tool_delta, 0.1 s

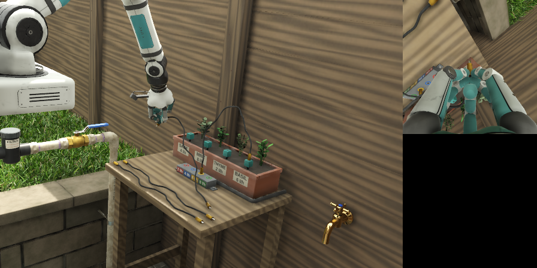R -111 443 1523, 11 90 42, 73 -36 58, 12, tips 0 -15 147, 14 -3 148, 5 4 141, 13 -17 93, -5 -4 141. Camera 1432, 3 31 95, 100 -10 0

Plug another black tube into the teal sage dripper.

R496518499494494485501t500505497i490501496m488486485r500500501l518508484
